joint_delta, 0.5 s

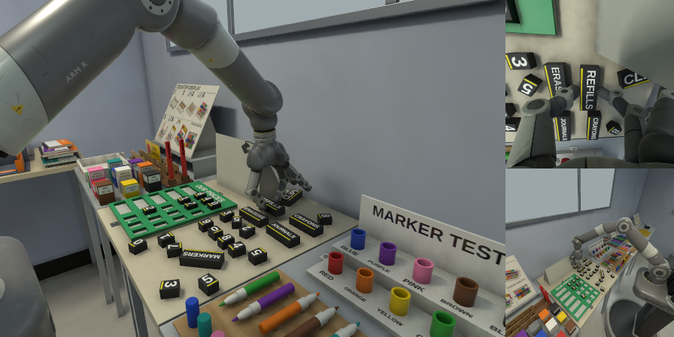R joints -4 45 10 80 -27 60 8, 719 114 895, 8 -1 -100, 99 -13 8, 30, tips 0 -29 176, 30 120 161, 0 24 178, -30 119 162. Torso joints 728. Base. Camera 152 -437 1253, 64 70 -32, 73 -68 -3

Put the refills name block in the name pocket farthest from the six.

R484379507671523442555485t500506498i500485511m500491498r500488508 B500500500
